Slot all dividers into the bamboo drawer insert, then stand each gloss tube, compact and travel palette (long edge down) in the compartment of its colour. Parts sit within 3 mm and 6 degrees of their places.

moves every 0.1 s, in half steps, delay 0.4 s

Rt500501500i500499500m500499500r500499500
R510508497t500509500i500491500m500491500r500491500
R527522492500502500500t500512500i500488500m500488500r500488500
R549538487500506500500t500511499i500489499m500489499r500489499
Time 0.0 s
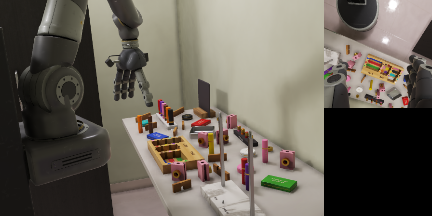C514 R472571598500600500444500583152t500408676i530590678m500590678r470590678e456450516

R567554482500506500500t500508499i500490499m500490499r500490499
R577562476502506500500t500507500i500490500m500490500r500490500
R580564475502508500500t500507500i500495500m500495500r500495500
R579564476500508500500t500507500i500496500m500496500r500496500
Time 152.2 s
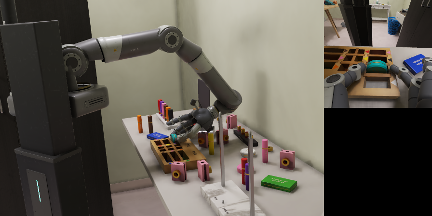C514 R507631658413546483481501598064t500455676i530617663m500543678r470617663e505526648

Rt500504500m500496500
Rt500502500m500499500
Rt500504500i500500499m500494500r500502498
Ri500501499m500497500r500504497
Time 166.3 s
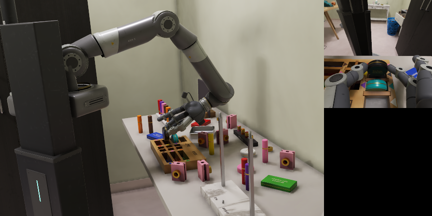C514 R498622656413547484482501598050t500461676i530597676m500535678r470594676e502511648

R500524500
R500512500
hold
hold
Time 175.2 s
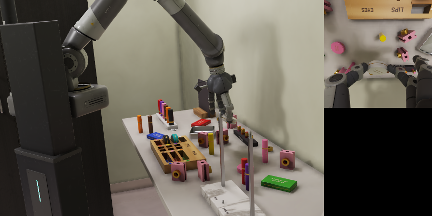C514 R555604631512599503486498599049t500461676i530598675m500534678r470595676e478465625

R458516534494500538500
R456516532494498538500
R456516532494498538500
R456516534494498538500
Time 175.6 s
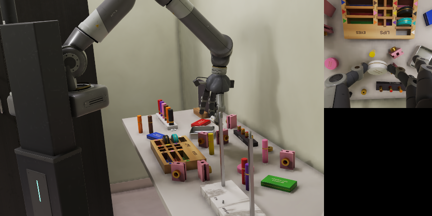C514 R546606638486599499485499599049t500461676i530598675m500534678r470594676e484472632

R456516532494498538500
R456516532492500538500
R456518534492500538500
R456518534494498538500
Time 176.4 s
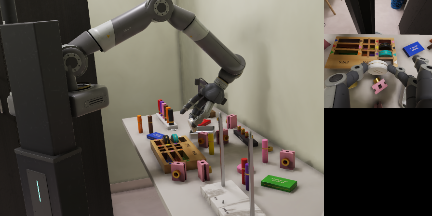C514 R525613652435575489483500599049t500462676i530597675m500534678r470594676e498498644

R494524502
R498508500
hold
hold
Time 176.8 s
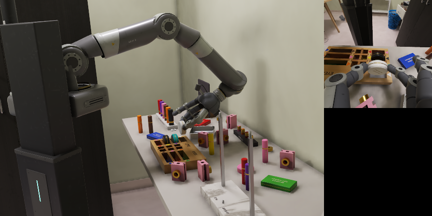C514 R516619659417554485482500598049t500462676i530597675m500534678r470594676e503515648

hold
hold
R502508502500500498500
R502516502502500496500
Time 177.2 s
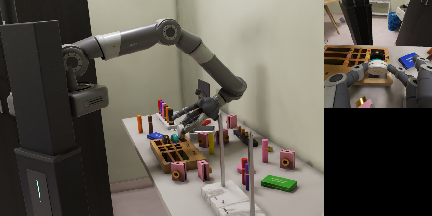C514 R515622660416552484481500598049t500462676i530597675m500534678r470594676e503519648

R502524502
R500530500500500498500
R500532500
R500526500
R500516500
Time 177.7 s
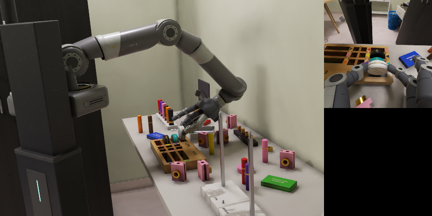C514 R515623660417553484481500598049t500462676i530597675m500534678r470594676e503520648

hold
hold
Rt500509498i500499500m500487497
Rt500503499m500495499
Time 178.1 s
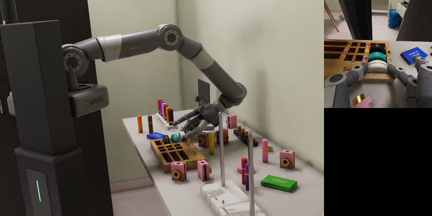C514 R515630660417554484481500598049t500462676i530597675m500534678r470594676e504525649

Rt500499500i500501500m500501500
Rt500498500i500501500m500502500
Rt500496500m500503500
Rt500495500m500504500
Rt500492500i500513492m500507500r500512494
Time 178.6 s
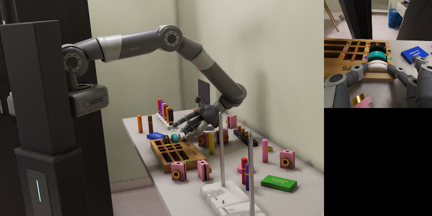C514 R515631660417554484481500598050t500461676i530596676m500535678r470594676e504525649

Rt500492500i500520488m500505500r500519490
Rt500493500i500520487r500522486
Ri500515489r500518488
Ri500509492r500513490
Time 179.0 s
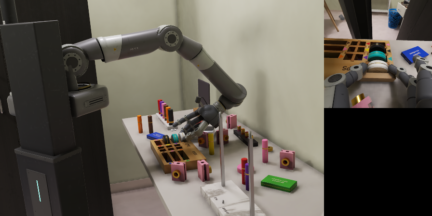C514 R515631660417554484481500598056t500459675i530598676m500538678r470594676e504525649

Rt500500501i500506495r500508493
Rt500502500i500504497r500503497
Rr500504496
Rt500503500r500505496
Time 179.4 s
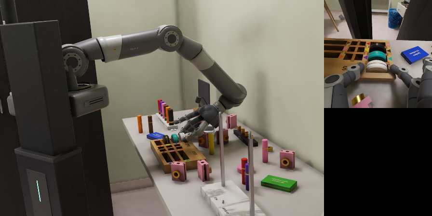C514 R515631660417554484481500598067t500452675i530616664m500543678r470613666e504525649

R500496500t500501500i500501499m500502500
R500478500r500504496
R500458500500502500500t500496500m500505500r500501499
R502442504500508498500t500488500m500513500
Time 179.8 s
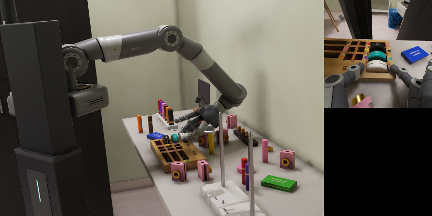C514 R515631660417554484481500598068t500452676i530624658m500543678r470620661e504525649

R503438510500516498500t500480500m500520500
R505462516500526498500t500482500m500518500e497466486
R505490520500534498500e501484484
R505502522500538498500
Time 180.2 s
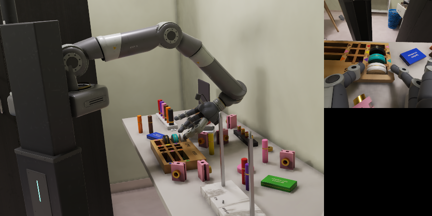C514 R515626660417554485482500598069t500453676i530623658m500545678r470624657e504521648

R507502520500538496500
R505504520500538494500
R505504522500536494500
R507502522500536496500
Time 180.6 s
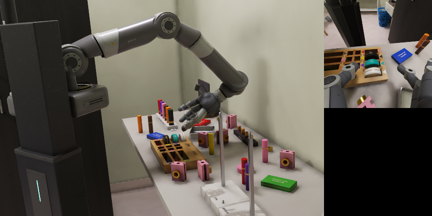C514 R516618663417556497497500600104t500436676i530623658m500563678r470625657e503512645

R505502522498538496500
R505502522498538496500
R503502522498536496500
R505502520498536494500
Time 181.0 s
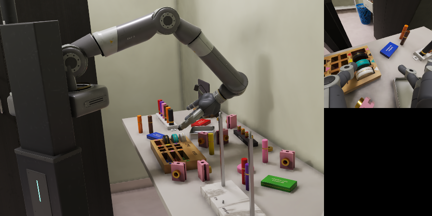C514 R518619669423559523529500596110t500432676i530623658m500565678r470624657e503508641

R505502522498538494500e486466501
R503502522498538496500e484468505
R503502522496536496500
R503502524496536498500
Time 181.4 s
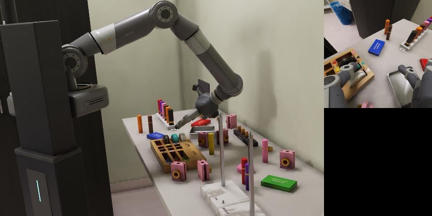C514 R519619675434561543555501583110t500432676i530623658m500565678r470624657e501502638

R503502524496536498500
R503502522496536496500
R503502524496536496500
R503502524496536498500
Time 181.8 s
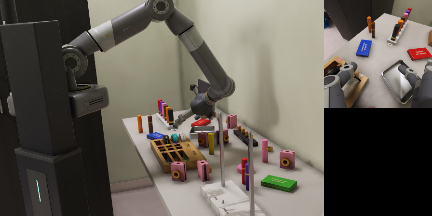C514 R520620680451564559577500564110t500432676i530623658m500565678r470624657e498495639

R503502526496538498500
R503502526496538498500
R503502526496536498500
R503502526496536498500
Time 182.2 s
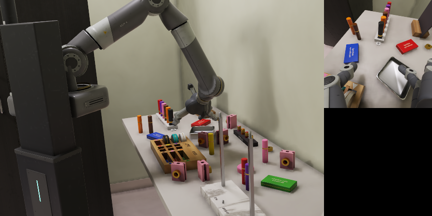C514 R522621686470567568592500540110t500432676i530623658m500565678r470624657e494488640

R503502526496536500500
R503502526496536500500
R505502526496538500500e474484537
R505502526494538500500
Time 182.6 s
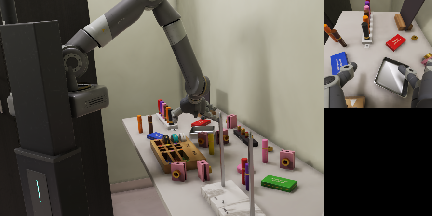C514 R523622692491569571599500512110t500432676i530623658m500565678r470624657e489483643

R505504526494536500500
R504504528496536500500
R504502528496538500500
R504500528496538500500
